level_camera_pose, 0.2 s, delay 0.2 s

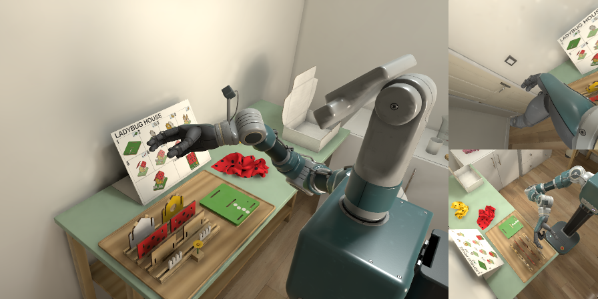R -118 447 680, -72 18 -67, -63 24 74, 74, tips 15 2 125, 23 91 125, 6 91 125, -10 40 66, -21 39 60. Base. Camera 903, 4 54 84, 100 -7 0
R470612420428518433437524574074t500500500i500500500m500500500r500500500l500500500 B500500500

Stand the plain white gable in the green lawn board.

R465633432436535432432516572046t500513499i500483500m500485500
